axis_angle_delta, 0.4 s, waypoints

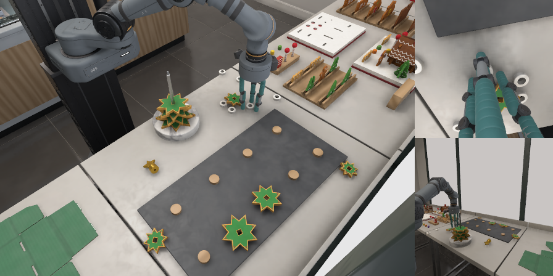R 604 315 17, 0 0 -100, 50 -86 0, 40. Base. Camera 1048 -294 725, -48 42 -77, 69 72 -3

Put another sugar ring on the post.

position: 0.1 0.0 -0.2; rotation: -0.14 -0.24 -0.96 0.9; gripper: 2.1
